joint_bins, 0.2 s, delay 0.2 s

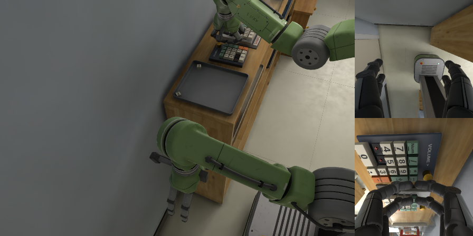R joints 12 9 28 75 110 137 108, 526 -368 42, 1 -31 -95, 100 3 0, 2, tips 18 -9 130, 18 9 130, -18 9 130, -18 -9 130. L joints 7 -32 71 74 118 150 -160, 418 242 63, 0 0 -100, 0 -100 0, 126, tips 18 74 147, 18 -74 147, -18 -74 147, -18 74 147. Torso joints 760. Base. Camera 284 452 749, 31 -48 -82, -90 -43 -9

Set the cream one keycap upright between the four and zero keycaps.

124 128 127 130 128 128 134 33 128 124 128 128 132 128 128 132 128 128 124 128 128 128 128 128 128 128 128 255 128 128 128 128 128 128 128 128 128 128 128 128 128 128 128 128
